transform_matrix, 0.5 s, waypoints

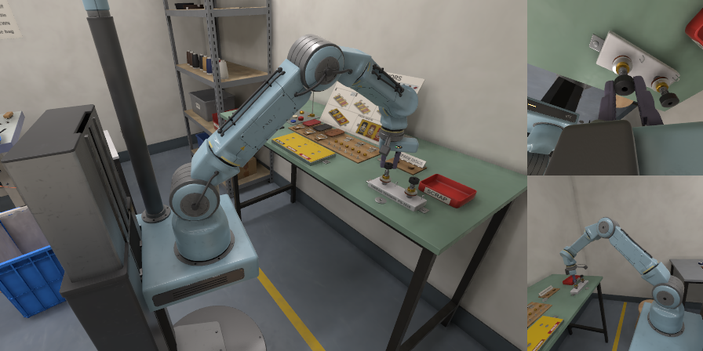R 648 -5 945, -1 -1 -100, 79 -61 0, 24. Base. Camera 24 -607 1386, 29 81 -52, 93 -36 -3
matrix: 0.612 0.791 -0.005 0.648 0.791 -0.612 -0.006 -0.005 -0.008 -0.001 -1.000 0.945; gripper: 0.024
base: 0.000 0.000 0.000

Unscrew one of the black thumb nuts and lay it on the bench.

matrix: 0.763 0.646 -0.006 0.632 0.646 -0.763 -0.004 0.000 -0.008 -0.001 -1.000 0.960; gripper: 0.014
